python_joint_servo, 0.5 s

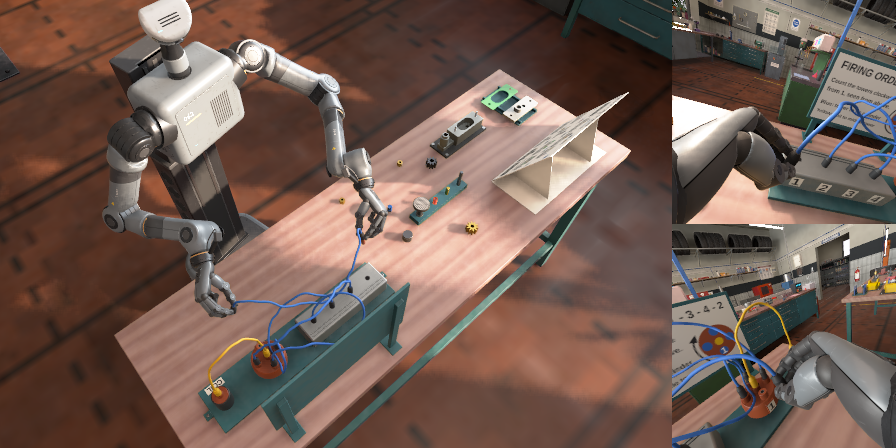R joints -15 26 -8 128 -27 -65 117, 522 -371 1046, 79 11 -60, 21 -97 10, 9, tips 14 36 123, 25 63 125, 6 60 124, -14 43 56. L joints 34 43 -45 99 35 -32 86, 670 45 1022, 14 -78 -61, -99 -16 -2, 8, tips 15 -30 124, 24 -55 126, 6 -52 124, -14 -42 56. Torso joints 734. Base. Camera 1113 -618 2282, -35 42 -83, 79 61 -3
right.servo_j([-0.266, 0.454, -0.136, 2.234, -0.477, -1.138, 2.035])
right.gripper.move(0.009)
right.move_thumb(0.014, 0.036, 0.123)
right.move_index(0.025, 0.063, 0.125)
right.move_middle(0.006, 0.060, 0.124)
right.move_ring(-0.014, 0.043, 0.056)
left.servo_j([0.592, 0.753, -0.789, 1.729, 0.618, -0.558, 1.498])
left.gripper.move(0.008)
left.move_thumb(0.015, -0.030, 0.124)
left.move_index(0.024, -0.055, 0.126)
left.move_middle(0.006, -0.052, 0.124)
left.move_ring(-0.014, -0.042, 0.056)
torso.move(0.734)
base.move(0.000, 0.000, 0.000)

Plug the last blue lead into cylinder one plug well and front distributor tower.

right.servo_j([-0.114, 0.394, -0.094, 1.982, -0.524, -0.971, 2.197])
right.gripper.move(0.000)
right.move_thumb(0.017, 0.054, 0.117)
right.move_index(0.024, 0.053, 0.121)
right.move_middle(0.006, 0.051, 0.120)
left.servo_j([0.738, 0.572, -0.867, 1.388, 0.780, -0.329, 1.388])
left.gripper.move(0.000)
left.move_thumb(0.021, -0.056, 0.115)
left.move_index(0.022, -0.036, 0.118)
left.move_middle(0.006, -0.046, 0.120)
left.move_ring(-0.013, -0.042, 0.057)
